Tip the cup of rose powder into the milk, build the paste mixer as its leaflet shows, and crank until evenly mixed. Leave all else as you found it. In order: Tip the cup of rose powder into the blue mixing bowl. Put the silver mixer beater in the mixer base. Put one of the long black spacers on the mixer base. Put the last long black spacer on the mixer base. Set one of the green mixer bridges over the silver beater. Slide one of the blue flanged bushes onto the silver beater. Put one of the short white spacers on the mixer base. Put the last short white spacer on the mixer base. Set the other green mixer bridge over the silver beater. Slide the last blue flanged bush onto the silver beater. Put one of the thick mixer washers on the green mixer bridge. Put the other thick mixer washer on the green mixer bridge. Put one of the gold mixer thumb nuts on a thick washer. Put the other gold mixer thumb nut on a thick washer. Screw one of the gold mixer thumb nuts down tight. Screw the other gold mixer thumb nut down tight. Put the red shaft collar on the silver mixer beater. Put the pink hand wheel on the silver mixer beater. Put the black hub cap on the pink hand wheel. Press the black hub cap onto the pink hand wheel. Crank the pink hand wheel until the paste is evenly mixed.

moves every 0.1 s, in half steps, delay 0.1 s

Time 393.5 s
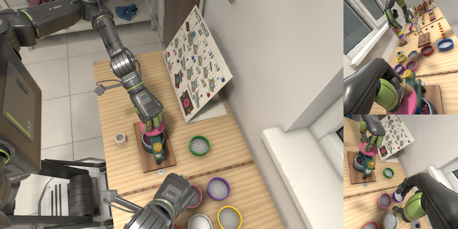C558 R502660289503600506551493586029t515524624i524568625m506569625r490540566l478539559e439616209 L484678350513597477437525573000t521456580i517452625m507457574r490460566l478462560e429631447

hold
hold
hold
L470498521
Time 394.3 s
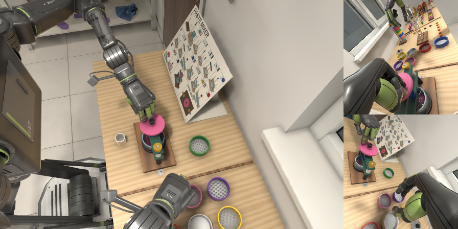C558 R501660290503600506550493586029t515524624i524568625m506569625r490540566l478539559e439616209 L478678361513597478437526573000t521456580i517452625m507457574r490460566l478462560e420628454

L568500533
L572500492i500501500
L559498456
L524496432e557500455
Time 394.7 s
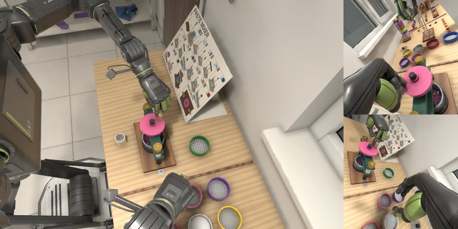C558 R502660290503600506551493586029t515524624i524568625m506569625r490540566l478539559e439616209 L492678364512597477437525573000t521456580i517453624m507457574r490460566l478462560e423625453

L489496427i500499500e543506462
L453496444
L429498471
L425498511
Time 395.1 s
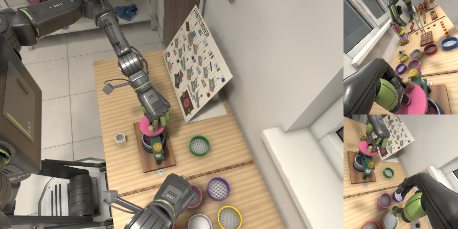C558 R502660289503600506551493586029t515524624i524568625m506569625r490540566l478539559e439616209 L486678350513597478437525573000t521456580i518455624m507457574r490460566l478462560e430628447

L436498545
L468498566i499497501
L503500573
L542500559
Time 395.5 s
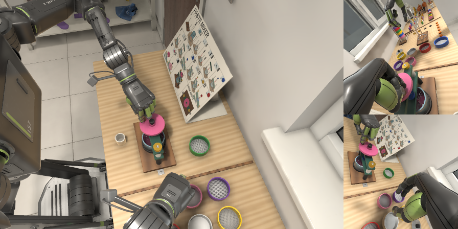C558 R501660290503600506550493586029t515524624i524568625m506569625r490540566l478539559e439616209 L479678363513597477437526573000t521456580i517453624m507457574r490460566l478462560e418626455

L568498533i499497501e524472488
L570498492
L559498458
L526498432i500499500
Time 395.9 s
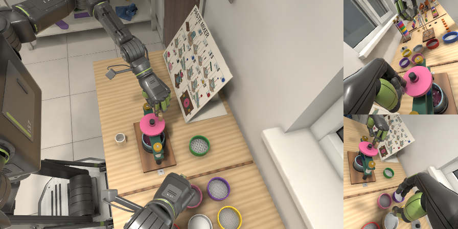C558 R502660290503600506551493586029t515524624i524568625m506569625r490540566l478539559e439616209 L492678364512597477437525573000t521456580i517451625m507457574r490460566l478462560e423623453

L491496425
L453496444i500501500
L429498471i499497501
L425498511
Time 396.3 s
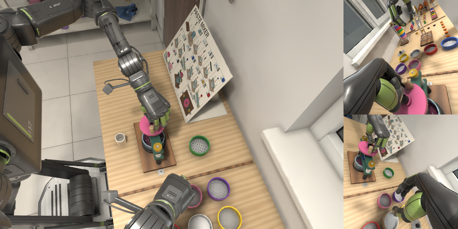C558 R502660289503600506551493586029t515524624i524568625m506569625r490540566l478539559e439616209 L486678350513597478437525573000t521456580i517450625m507457574r490460566l478462560e430627446

L436498545i500501500e447492542
L469498568i500501500
L505498574i500502499
L541500556i501504499
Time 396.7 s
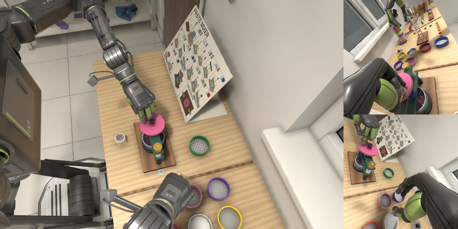C558 R501660290503600506550493586029t515524624i524568625m506569625r490540566l478539559e439616209 L479678363513597477437526573000t521456580i517450625m507457574r490460566l478462560e419624455

L566498532i500503499
L570498492i500503499
L559498458
L526498434i500501500
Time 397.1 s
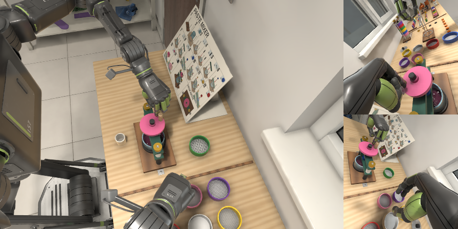C558 R502660290503600506551493586029t515524624i524568625m506569625r490540566l478539559e439616209 L493678362512597477437525573000t521456580i517454624m507457574r490460566l478462560e427621450

L490496427
L453496442
L430498469i500499500e490520508
L425498511e466508528
